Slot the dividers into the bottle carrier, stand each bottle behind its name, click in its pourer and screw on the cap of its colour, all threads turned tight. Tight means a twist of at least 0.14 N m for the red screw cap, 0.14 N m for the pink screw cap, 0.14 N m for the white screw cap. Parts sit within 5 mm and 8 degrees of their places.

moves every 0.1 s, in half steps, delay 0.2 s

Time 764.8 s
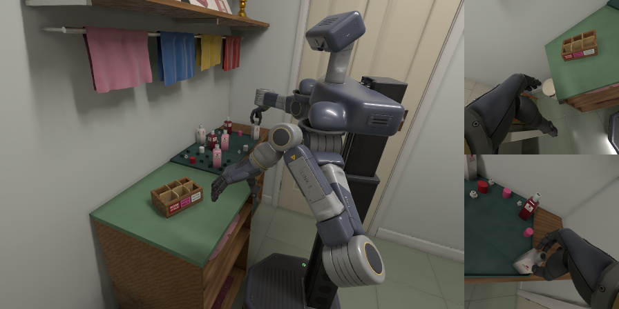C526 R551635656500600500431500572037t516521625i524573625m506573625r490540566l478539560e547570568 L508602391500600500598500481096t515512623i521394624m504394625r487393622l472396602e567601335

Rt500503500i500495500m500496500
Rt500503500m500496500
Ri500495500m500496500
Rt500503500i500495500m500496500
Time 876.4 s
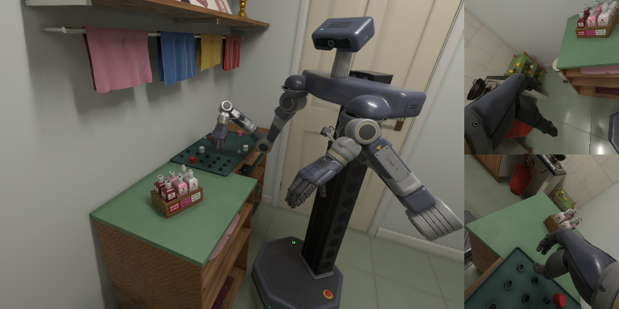C526 R495638542499600497490497401025t515527624i523567625m506567625r490540566l479540559e558628563 L560603393500600500596500527096t515512623i521394624m504394625r487393622l472396602e638601370

R549530596503454500500e541440587
R549530596501454498500e535436577
R547530595501456498500e530434568
R547530592502456501500e525434559
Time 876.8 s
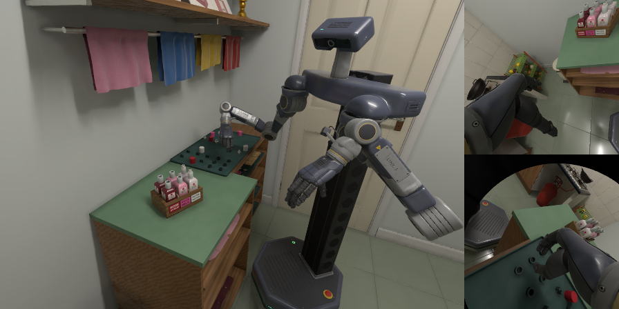C526 R505644561500600499520499402025t515527624i523567625m506567625r490540566l479540559e567615582 L560602393500600500596500527096t515512623i521394624m504394625r487393622l472396602e638601371

R547528592502454501500e518436548
R545528590500456500500e510442539
R536522573500464500500e505450529
R527516553502472501500e502460523
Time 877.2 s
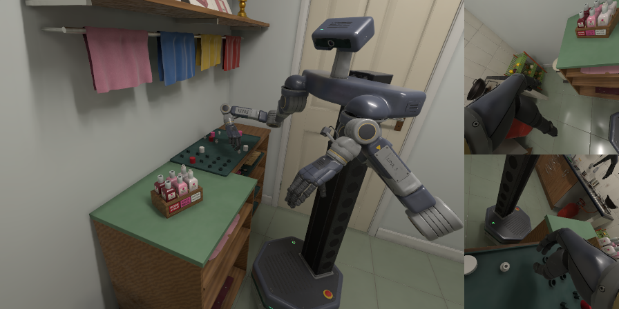C526 R515651581500600500551500414025t515527624i523567625m506567625r490540566l479540559e571602593 L560602393500600500596500527096t515512623i521394624m504394625r487393622l472396602e638601371

R516508528502484501500e500476513
hold
R501498498
hold
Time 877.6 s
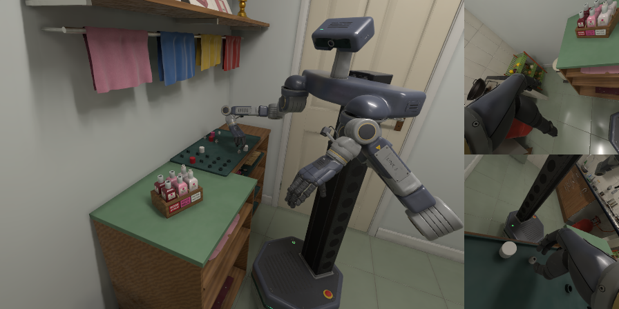C526 R519654591500600500565500424025t515527624i523567625m506567625r490540566l479540559e572596596 L560602393500600500596500527096t515512623i521394624m504394625r487393622l472396602e638601370

hold
hold
hold
R501500496
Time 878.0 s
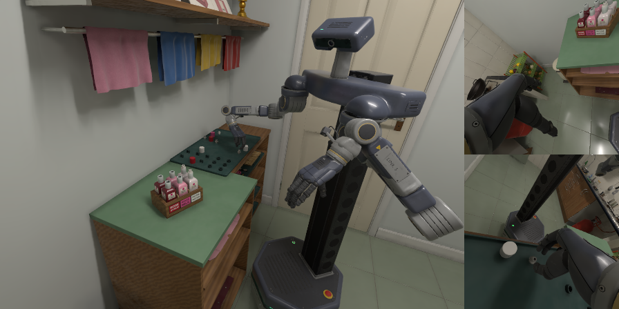C526 R519654591500600500565500424025t515527624i523567625m506567625r490540566l479540559e572596596 L560602393500600500596500527096t515512623i521394624m504394625r487393622l472396602e638601370

hold
hold
hold
R502512501e497492503
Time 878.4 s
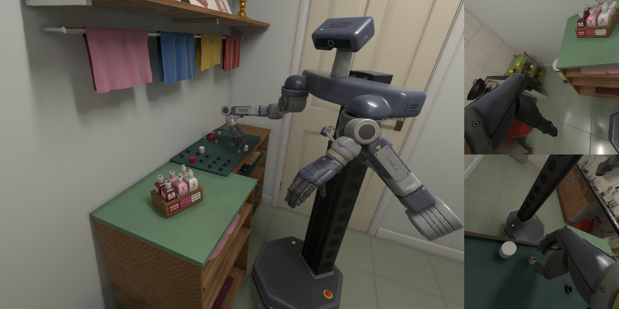C526 R519654591500600500565500424025t515527624i523567625m506567625r490540566l479540559e572596596 L560603393500600500596500527096t515512623i521394624m504394625r487393622l472396602e638601370

R502524501e495486506
R503528500e494484508
R504526501e495486506
R503516500e495492503
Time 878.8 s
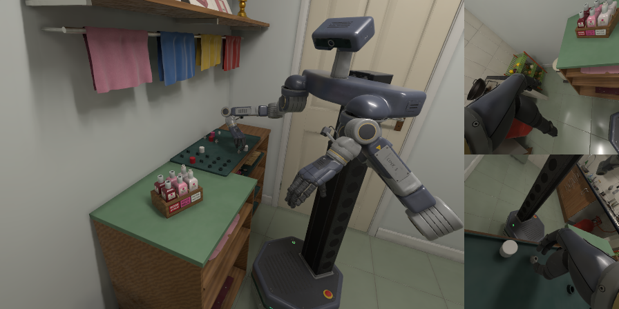C526 R519658591500600500565500424025t515527624i523567625m506567625r490540566l479540559e571594597 L560603393500600500596500527096t515512623i521394624m504394625r487393622l472396602e638601370

R503504500500500500500
hold
hold
hold
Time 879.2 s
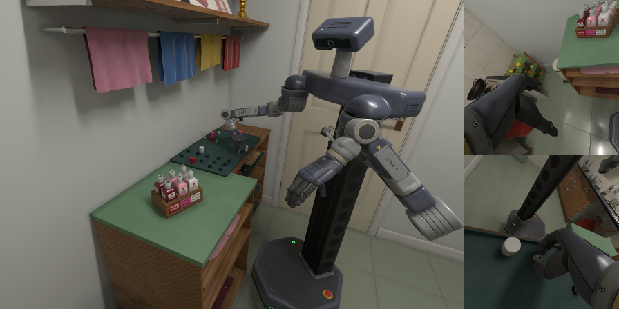C526 R519661591500600500565500424025t515527624i523567625m506567625r490540566l479540559e571593597 L560603393500600500596500527096t515512623i521394624m504394625r487393622l472396602e638601370

hold
Rt500504500i500495500m500496500
hold
Rt500504500i500495500m500496500
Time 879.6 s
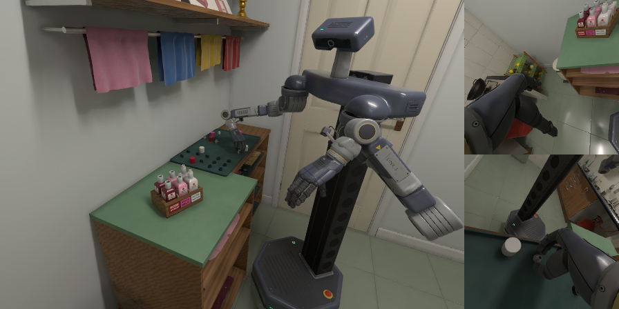C526 R519661591500600500565500424025t515527624i523567625m506567625r490540566l479540559e571593597 L560602393500600500596500527096t515512623i521394624m504394625r487393622l472396602e638601370

Rt500504500i500495500m500496500
Ri500495500m500496500
Rt500503500i500495500m500496500
Rt500504500i500495500m500496500
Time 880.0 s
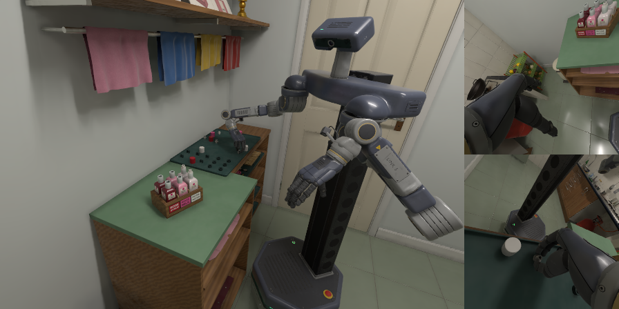C526 R519661591500600500565500424013t515532624i523560625m506561625r490540566l479540559e571593597 L560602393500600500596500527096t515512623i521394624m504394625r487393622l472396602e638601370

Ri500495500m500496500
Rt500499500i500494500m500501500
Rt501504499i500498499m500498499
Rt501510497i499497498m500496498r500501498l500500498
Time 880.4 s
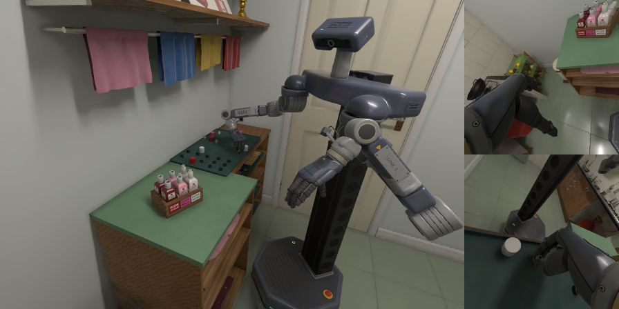C526 R520660591500600500565500424007t515534625i524555626m506558626r490540566l479540559e571593597 L560602393500600500596500527096t515512623i521394624m504394625r487393622l472396602e638601370

Rt502512497m500495498r500500497
R498490493t501507498m500497499r500500497l501500497
R489472481500504500500t501507498r500500497e492476509
R475458461500510500500i499495498m500496498r500500497l501501498e486456514
